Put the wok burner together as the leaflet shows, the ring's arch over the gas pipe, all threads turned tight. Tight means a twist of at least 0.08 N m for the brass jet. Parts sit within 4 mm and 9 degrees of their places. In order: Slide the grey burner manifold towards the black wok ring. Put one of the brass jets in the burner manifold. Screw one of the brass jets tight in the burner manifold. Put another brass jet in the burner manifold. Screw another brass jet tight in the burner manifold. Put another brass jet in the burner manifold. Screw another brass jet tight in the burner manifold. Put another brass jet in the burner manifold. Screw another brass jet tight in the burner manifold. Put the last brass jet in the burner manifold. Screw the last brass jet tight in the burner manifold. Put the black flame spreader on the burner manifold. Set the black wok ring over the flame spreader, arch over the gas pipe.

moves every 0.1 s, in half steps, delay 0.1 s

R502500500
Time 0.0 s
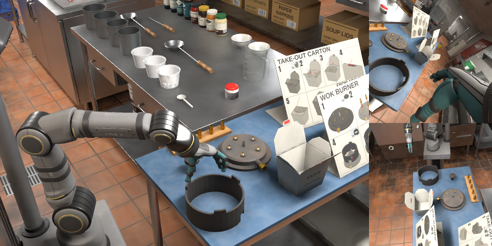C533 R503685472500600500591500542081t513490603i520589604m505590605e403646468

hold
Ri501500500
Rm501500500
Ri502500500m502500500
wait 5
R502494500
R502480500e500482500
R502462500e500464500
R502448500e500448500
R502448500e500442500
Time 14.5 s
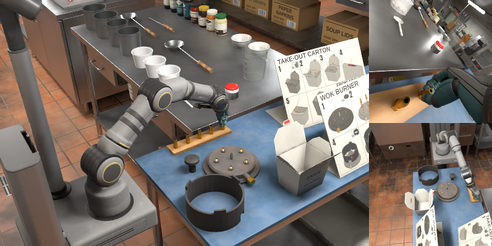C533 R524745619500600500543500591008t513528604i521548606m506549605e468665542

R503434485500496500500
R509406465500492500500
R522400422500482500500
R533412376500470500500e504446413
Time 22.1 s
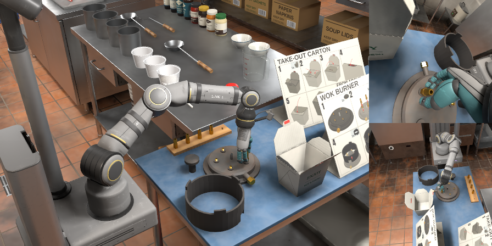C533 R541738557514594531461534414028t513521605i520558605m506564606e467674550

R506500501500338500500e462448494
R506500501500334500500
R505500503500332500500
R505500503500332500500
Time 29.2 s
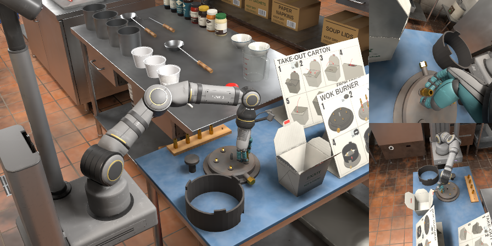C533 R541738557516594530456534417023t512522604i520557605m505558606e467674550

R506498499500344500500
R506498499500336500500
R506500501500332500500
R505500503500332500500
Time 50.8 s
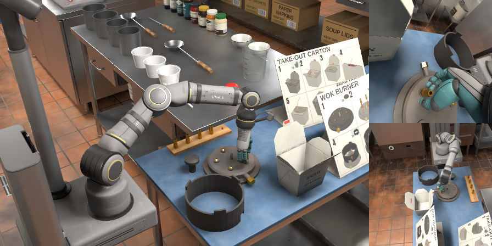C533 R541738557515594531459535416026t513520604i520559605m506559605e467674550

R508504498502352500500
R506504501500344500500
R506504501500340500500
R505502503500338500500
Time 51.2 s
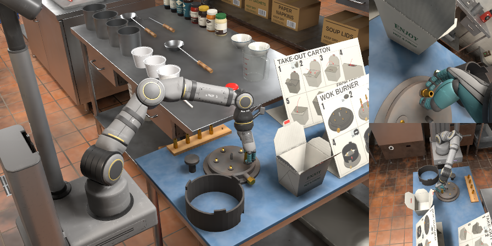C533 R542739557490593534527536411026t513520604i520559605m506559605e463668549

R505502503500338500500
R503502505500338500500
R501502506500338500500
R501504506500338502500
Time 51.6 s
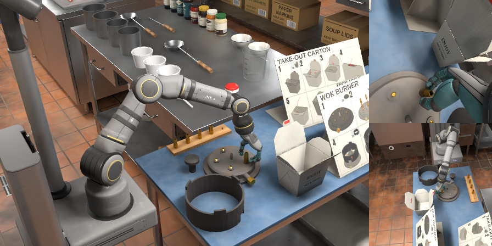C533 R541740557467593515585536461026t513520604i520559605m506559605e461660543

R499502506500338502500
R499502506500338502500e537494441
R497502505500336500500
R497502505502340500500
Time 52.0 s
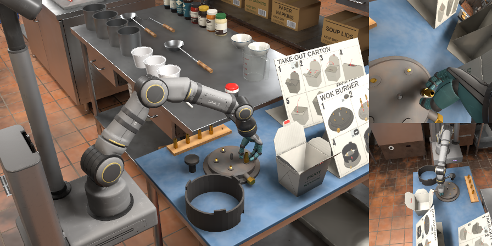C533 R541740557466593484585538538026t513520604i520559605m506559605e466657533

R497502503502358500500
R496500501502384502500t500502500i500499500m500497500
R498500500500422500500t500504500i500497500m500495500
R498500500500454500500
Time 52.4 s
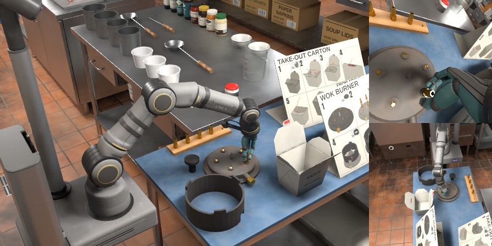C533 R541741557485593465538538585025t513521604i520559605m506557605e472658527

R500500500500478500500t500503500i500497500m500495500
Rt500503500i500497500m500495500
Rt500503500i500497500m500495500
Ri500497500m500500499
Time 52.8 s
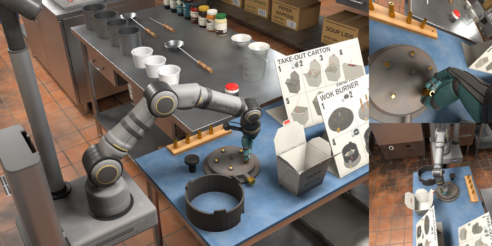C533 R541741557490593464525538589018t513524604i520556605m506553606e473659526

Rt500501500i500496500
Rt500498500
R500500498500504500500i500496500
R500500498500522500500t500504499i500499499m499497499
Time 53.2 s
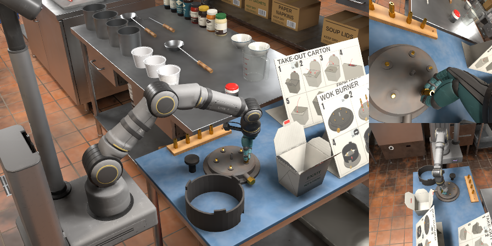C533 R541741557490593464525538589015t513525604i520552605m506554605e473659526

R502500498500544502500t501510498i500497499m499495499
R502500498500564502500t501515496i499495498m499493498
R503498497500574502500t501511497i499496499
R503500497500578500500
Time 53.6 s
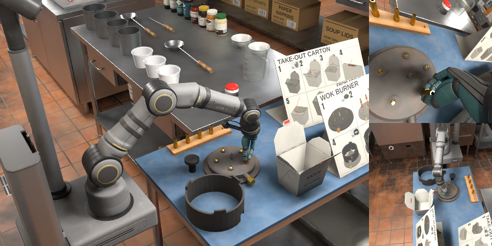C533 R541741557482593467543538582012t513528604i520551605m505553605e472659526

R503500497500578500500t501511496i499495498m500492497
R503500497500580500500t501512496
R503500495498580500500
R503500495498580500500
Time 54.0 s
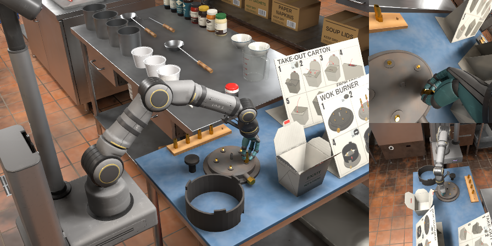C533 R541741557470593477573537557011t513528604i520551604m505553605e469657529

R501498496498578500500
R501498496500578500500
R501498496500578500500
R501500496500580500500e481510537
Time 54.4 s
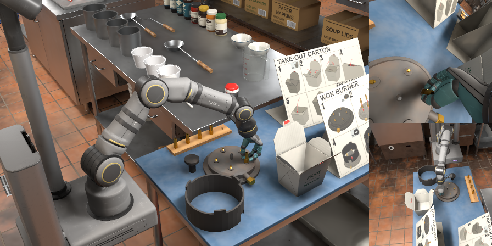C533 R541741557464593491590537523011t513528604i520551604m505553605e466657533

R501500494500580500500
R501500494500580502500
R500500492500580502500
R498500492498580502500i499496499m499490496
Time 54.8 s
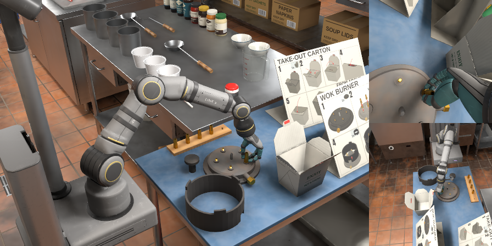C533 R541741557463593505592537489011t511528604i520550604m506554605e463658538

R498500492498580502500
R496500493498580502500
R496500491500580502500
R494500491500580502500
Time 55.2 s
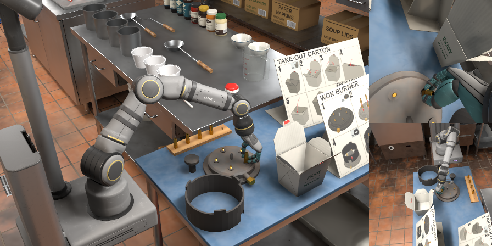C533 R542741557468593520580537453011t510528604i520549604m506554605e462660543

R494500491500580502500t505512496i500498499m499490496
R492500491498580502500
R492500493498576502500
R495498497500556502500
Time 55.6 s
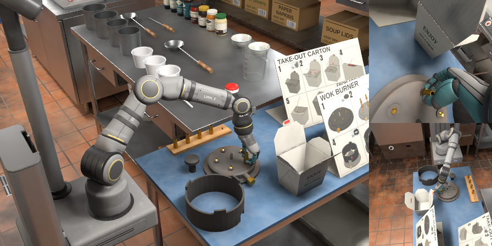C533 R541741557481593532550537422011t511528604i520551604m505552604e461663546

R500500498500534502500
hold
Rt506512496i498495499
hold
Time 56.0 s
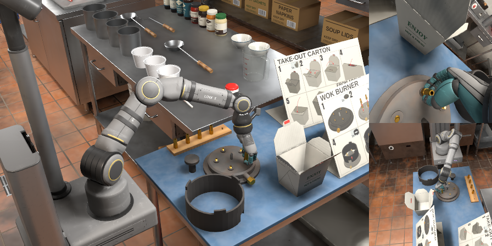C533 R541741557487593535534537413011t510528603i520551604m505552604e462666548

hold
R500500498502520502500
R498500498502540500500
R498500498502556500500
R496500499500560500500
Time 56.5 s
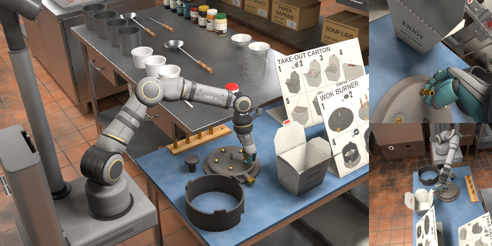C533 R541741557491593536524537410011t511527604i520550605m505552604e462666548

R496500501500546502500
Rt507513496i499497499
hold
hold
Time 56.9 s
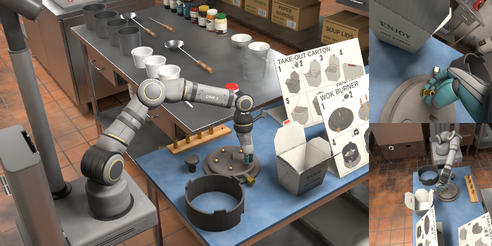C533 R541741557500593537503537407012t511528604i520550605m505553604e463669549

R498500498
hold
Rt502509497m500493498
R498500500502498502500t500503499i500499499m500498499e497504505
Rt499499500i500501500m500501500e497504505
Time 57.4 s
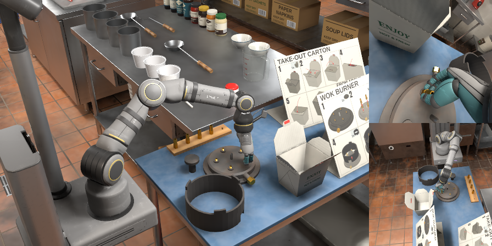C533 R541741557500593537502537407011t515528604i520550605m505553604e463669549

Rt499499500i500502500m500502500
R498498500500500500500t500498500i500502500m500502500
R498488498500502500500t500497500i500503500m500503500
R498472498t500496500i500504500m500504500
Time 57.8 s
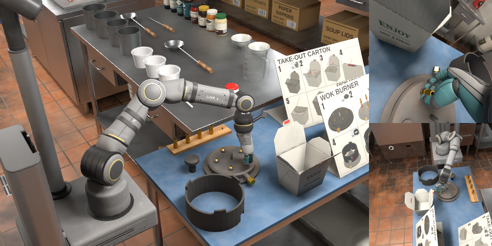C533 R541741557500593537502537407015t515526604i520552605m505555604e463669550

R498440500i499504500m500503500
R499410504500492500500i499503500m500501500
R490396522496466499500t499497500i500504500m500501500
R481400545492434500500t499497501i500504501m500501501
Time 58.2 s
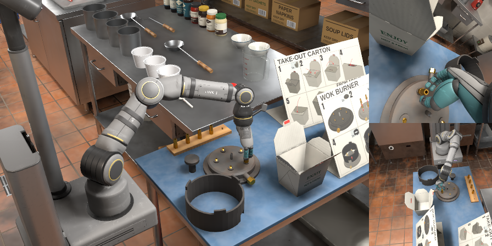C533 R541734557500593537502537407022t514523604i520556605m505558604e462667549

R471428565487404497500t499497501m500502501
R466460579485386495500
R461486586486376491500t499499500
R460502590487372488500
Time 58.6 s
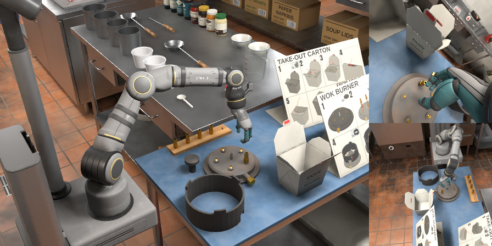C533 R536721566485595528546531417028t514519605i520560606m505560605e456661548

R458508591489372488500t499499500
R456510591491372486500
R456512589492372483500
R454512590496372482500
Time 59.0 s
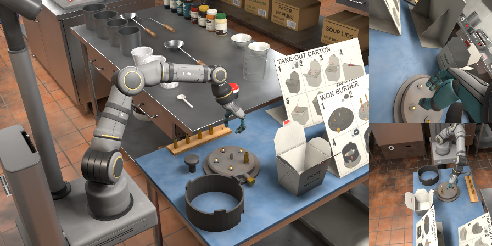C533 R530723580479597509590523463029t513519605i520560606m505560605e447656548

R453512588500370482500
R453512588505372483500
R455512585507372484500
R455512585509372484500
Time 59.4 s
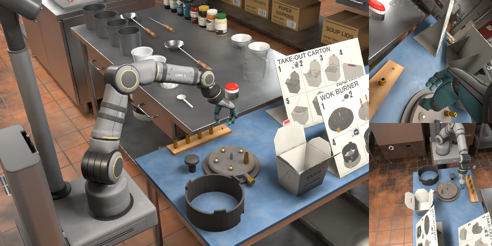C533 R523725593486599496595514529029t513519605i520560606m505560605e444650542

R454518583512372487500
R458524580514376489500
R464536571514390491500
R473546557515410495500e573532487
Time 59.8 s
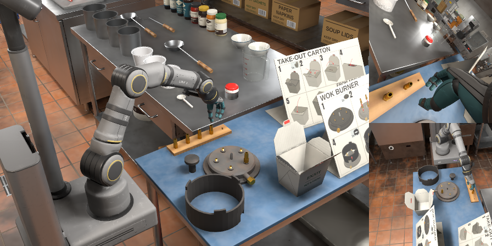C533 R516728606497600494557507582029t513519605i520560606m505560605e451649536

R481548537512440498500e556532496
R490540521
R498526509504486501500
R500512502
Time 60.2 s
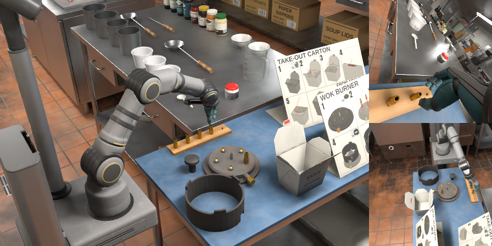C533 R513735612500600499527501596029t513519605i520560606m505560605e460653535

hold
hold
hold
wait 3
R500512498
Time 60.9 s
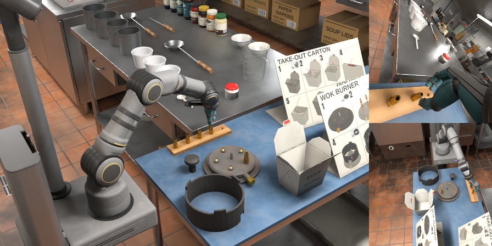C533 R513736612500600500526500597029t513519605i520560606m505560605e462654535

R500526498
R500542498
R500546500t500504500i500496500m500497500
R500540500t500506500i500494500m500495500
